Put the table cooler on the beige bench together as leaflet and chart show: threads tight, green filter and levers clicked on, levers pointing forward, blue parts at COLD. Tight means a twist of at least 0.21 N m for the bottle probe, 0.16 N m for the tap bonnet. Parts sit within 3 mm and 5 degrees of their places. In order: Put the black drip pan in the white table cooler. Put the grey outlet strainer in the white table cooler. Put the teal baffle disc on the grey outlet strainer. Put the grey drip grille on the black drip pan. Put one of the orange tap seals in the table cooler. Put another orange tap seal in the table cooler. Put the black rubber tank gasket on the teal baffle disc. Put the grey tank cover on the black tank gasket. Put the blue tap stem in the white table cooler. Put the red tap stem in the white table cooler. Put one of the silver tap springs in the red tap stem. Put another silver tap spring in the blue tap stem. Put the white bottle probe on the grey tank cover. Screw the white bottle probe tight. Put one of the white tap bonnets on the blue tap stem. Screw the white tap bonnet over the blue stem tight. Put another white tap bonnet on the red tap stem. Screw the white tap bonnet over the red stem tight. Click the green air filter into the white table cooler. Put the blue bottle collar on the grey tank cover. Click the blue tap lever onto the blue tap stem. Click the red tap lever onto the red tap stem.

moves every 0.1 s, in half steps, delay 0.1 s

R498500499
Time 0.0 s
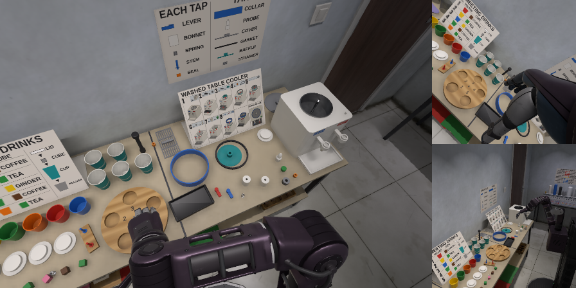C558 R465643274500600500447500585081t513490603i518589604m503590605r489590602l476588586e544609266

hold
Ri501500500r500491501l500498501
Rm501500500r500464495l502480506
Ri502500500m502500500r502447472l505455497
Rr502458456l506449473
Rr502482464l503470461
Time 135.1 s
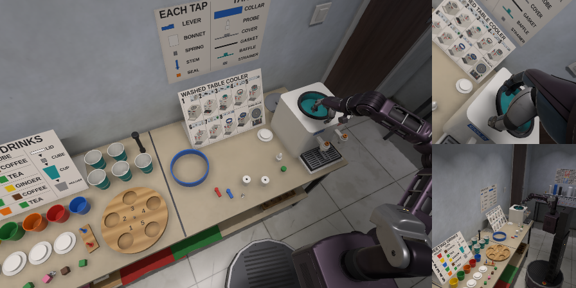C558 R609676392498600506452494587051t513509605i520573606m505572605r492534555l482533550e672647327

Rt500498500 B500488508
B500483511
B499479513
B499474516
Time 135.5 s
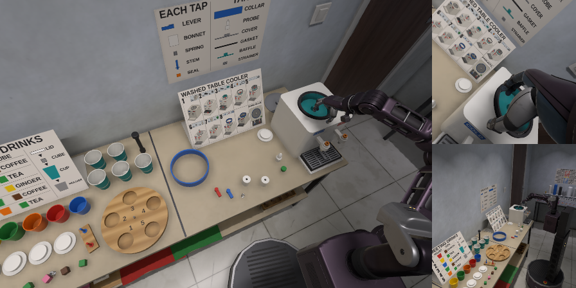C558 R611676393498600506450494586053t513507605i520572606m505572605r492533556l482533551e675647329

B500469518
B500465521
B500461524
B500458527
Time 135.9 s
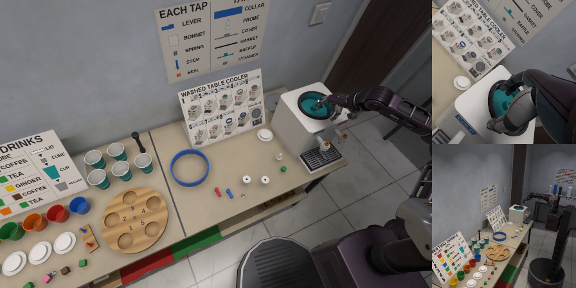C558 R616676396498600506445494583053t513506605i520572606m505572605r492533556l482533551e684647336

B500454528
B500450530
B500447533
B500444535
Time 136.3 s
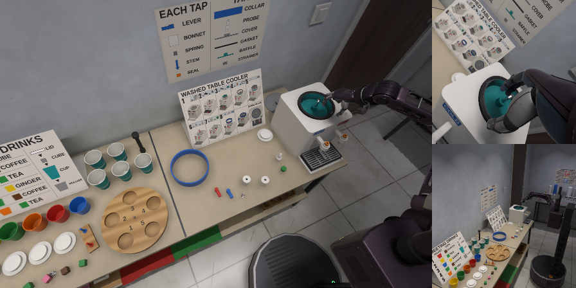C558 R623676402497600506437493578053t513506605i520572606m505572605r492533556l482533551e696647348

B500442535
B501440537
B501438538
B501436539
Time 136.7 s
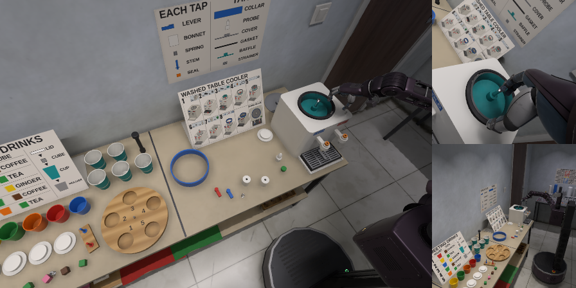C558 R631676410496600506429493570053t513506605i520572606m505572605r492533556l482533551e709647364

B500436539
B500435541
B501435541
B501435540
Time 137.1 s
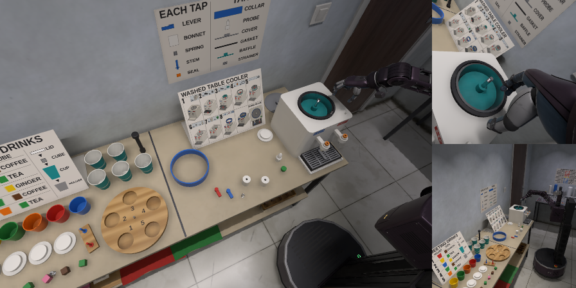C558 R639676419496600505421493561053t513506605i520572606m505572605r492533556l482533551e722647383

B501434540
B501436539
B501437539
B500438539
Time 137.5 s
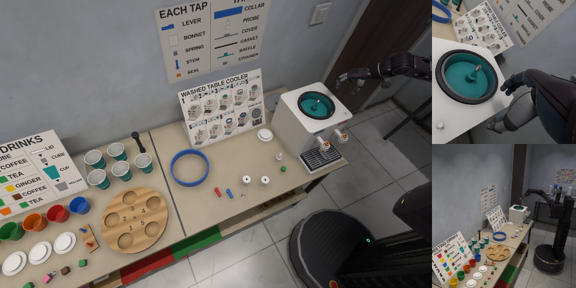C558 R646676430495600504414493551053t513506605i520572606m505572605r492533556l482533551e732647404

B500440537
R498498496 B500441536
B500445534
B500448532
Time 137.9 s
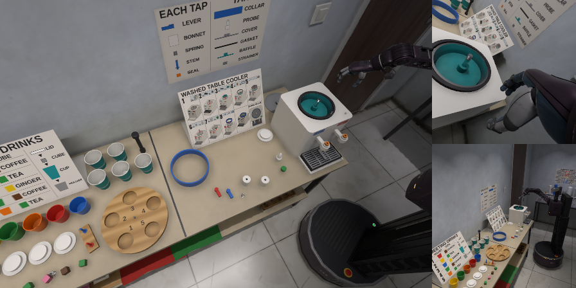C558 R651676441495600504409493541053t513506605i520572606m505572605r492533556l482533551e740647425

B501451530
B500454528
B500457527
B500461524
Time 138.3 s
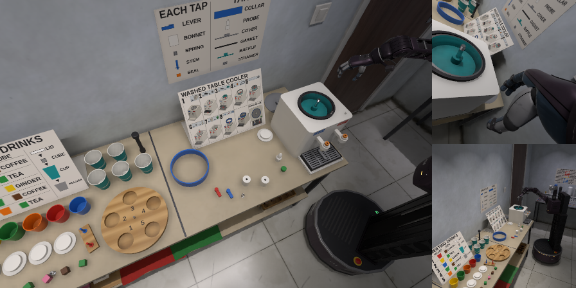C558 R653676449494600503405494532053t513506605i520572606m505572605r492533556l482533551e744647443

B500465521
B500469519
B500474516
B499479513
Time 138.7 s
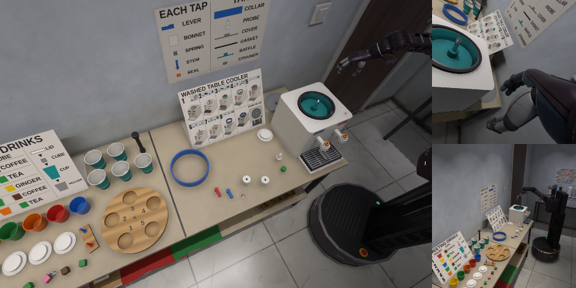C558 R655676456494600503404493526053t513506605i520572606m505572605r492533556l482533551e746647456

B499483511
B500487508
B500493504
B501497502
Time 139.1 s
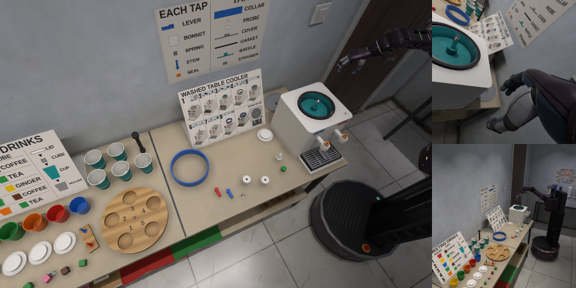C558 R656676459494600503403493523053t513506605i520572606m505572605r492533556l482533551e746647462

B505493506
B512482513
B520471521
B527462528
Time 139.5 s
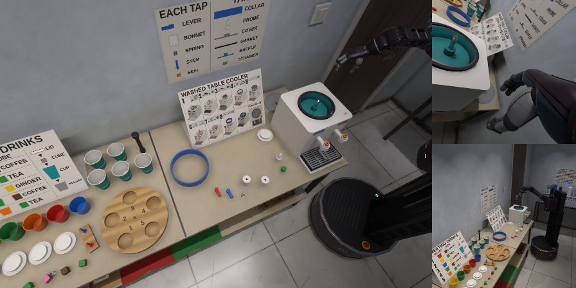C558 R653675461494600503402493520053t513506605i520572606m505572605r492533556l482533551e744647467

B532456534
B535453536
B536452537
B534455535
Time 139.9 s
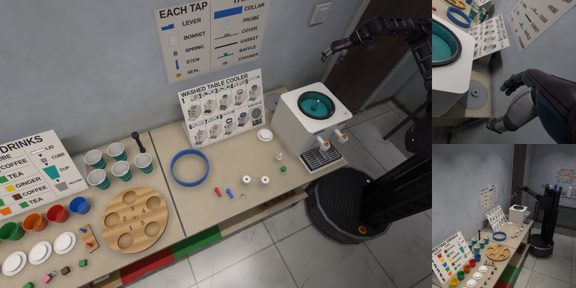C558 R639676476494600502401493510053t513506605i520572606m505572605r492533556l482533551e731647489

B529461530
B522469523
B515479516
B507491507
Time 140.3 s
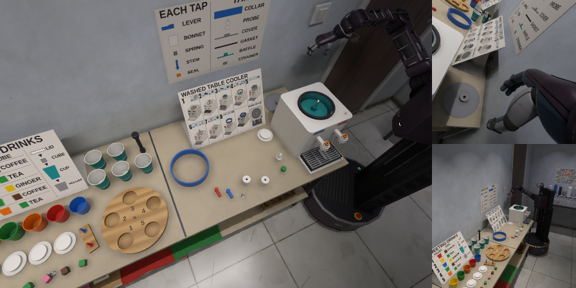C558 R627676486494600501400494502053t513506605i520572606m505572605r492533556l482533551e716647508

hold
hold
hold
hold
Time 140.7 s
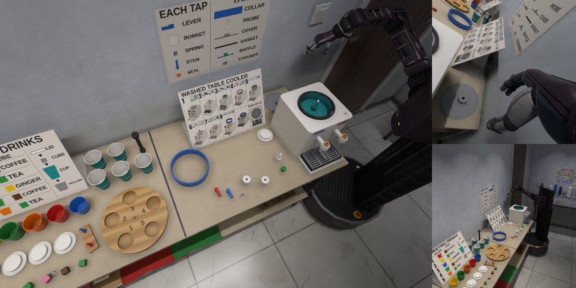C558 R626676486493600502400493501053t513506605i520572606m505572605r492533556l482533551e713647510

hold
hold
hold
R477546487501490498500
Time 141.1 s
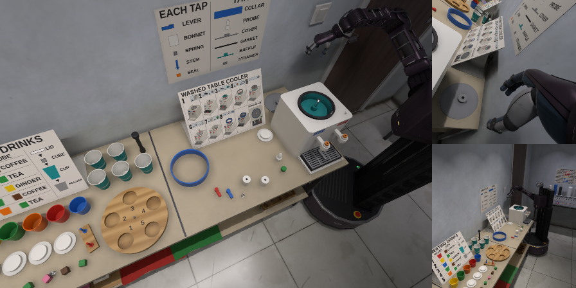C558 R626676487494600501400494501053t513506605i520572606m505572605r492533556l482533551e713647510

R453594479500478497500
R438620475501472496500
R438618473501472496500e438550485
R441618472500472497500e439554481
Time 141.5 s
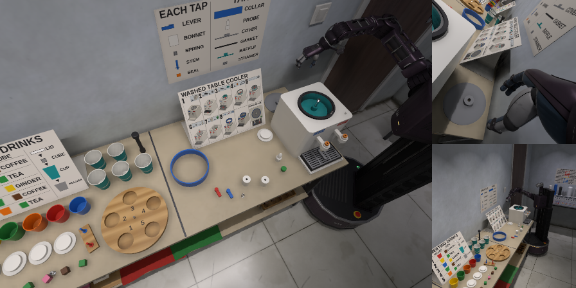C558 R617694483496600501401496486053t513506605i520572606m505572605r492533556l482533551e706654510

R442616473500472497500e434562475
R439618474500472497500e434572467
R442616473500474497500e435576460
R456608479501480498500e448568463
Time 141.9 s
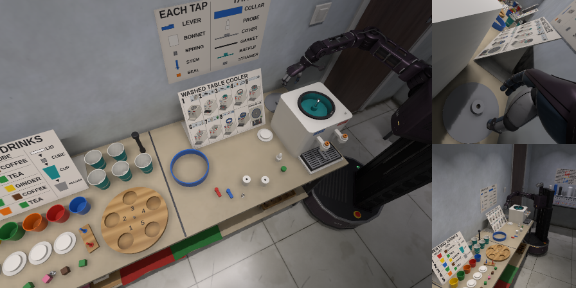C558 R606715479499600500405499470053t513506605i520572606m505572605r492533556l482533551e692666504

R474586485502486501500
R490552493
hold
R500500497
